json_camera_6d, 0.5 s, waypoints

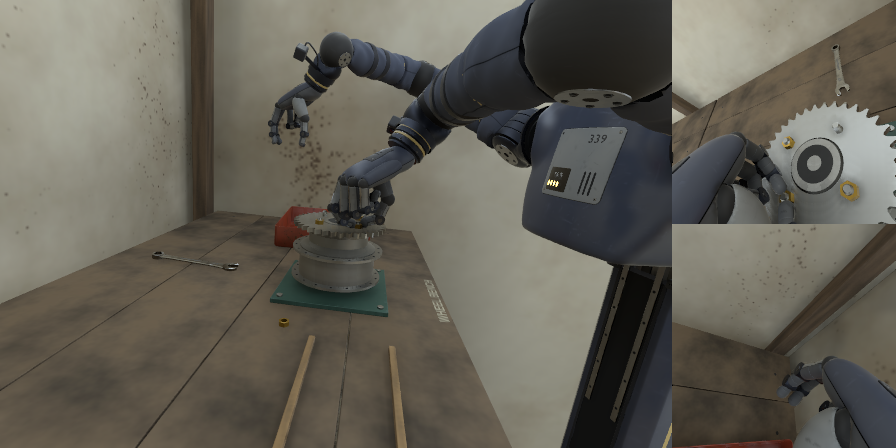R -113 -202 820, -9 97 23, -86 -19 48, 61, tips 15 9 124, 24 84 125, 6 85 125, -10 40 66, -21 39 59. L 35 10 537, -9 97 23, 95 1 32, 1, tips 19 -35 106, 18 -58 108, 7 -44 69, -10 -40 61, -21 -40 55. Base. Camera 246, 8 -97 -23
{"right": {"position": [-0.113, -0.202, 0.820], "rotation": [-0.511, 0.157, -0.845, -0.855, -0.190, 0.482], "gripper": 0.061, "thumb": [0.015, 0.009, 0.124], "index": [0.024, 0.084, 0.125], "middle": [0.006, 0.085, 0.125], "ring": [-0.010, 0.040, 0.066], "little": [-0.021, 0.039, 0.059]}, "left": {"position": [0.035, 0.010, 0.537], "rotation": [-0.305, -0.245, 0.920, 0.948, 0.010, 0.317], "gripper": 0.001, "thumb": [0.019, -0.035, 0.106], "index": [0.018, -0.058, 0.108], "middle": [0.007, -0.044, 0.069], "ring": [-0.010, -0.040, 0.061], "little": [-0.021, -0.040, 0.055]}, "base": [0.000, 0.000, 0.000]}

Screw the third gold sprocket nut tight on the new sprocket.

{"right": {"position": [-0.113, -0.202, 0.819], "rotation": [-0.511, 0.158, -0.845, -0.855, -0.190, 0.482], "gripper": 0.060, "thumb": [0.015, 0.009, 0.124], "index": [0.023, 0.085, 0.125], "middle": [0.006, 0.085, 0.125], "ring": [-0.010, 0.040, 0.066], "little": [-0.021, 0.039, 0.060]}, "left": {"position": [0.032, 0.010, 0.538], "rotation": [0.431, -0.174, 0.885, 0.898, 0.174, -0.403], "gripper": 0.000, "thumb": [0.020, -0.050, 0.098], "index": [0.022, -0.042, 0.098], "middle": [0.007, -0.044, 0.063], "ring": [-0.010, -0.041, 0.057], "little": [-0.021, -0.041, 0.051]}, "base": [0.000, 0.000, 0.000]}
